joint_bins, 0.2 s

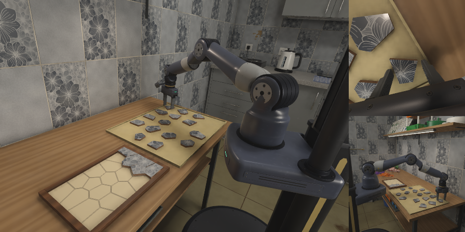R joints 48 81 31 0 68 -100, 497 -490 27, 0 0 -100, 78 -62 0, 64. Torso joints 525. Base. Camera 277 659 479, 14 -90 -41, -98 -19 8

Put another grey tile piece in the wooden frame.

128 128 129 128 127 128 147 128 128 128 128
